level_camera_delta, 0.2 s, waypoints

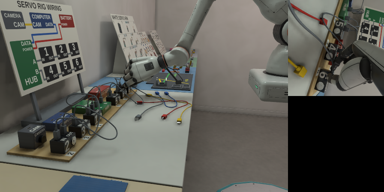R -76 282 1199, -58 50 64, -73 1 -68, 0, tips 31 49 176, 31 82 177, 8 53 98, -14 52 85, -30 52 79. Base. Camera 344, 0 28 96, 100 -1 0

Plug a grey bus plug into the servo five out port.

R498505502500500500500t501508498i499495499r500499501l501500500 B500500500
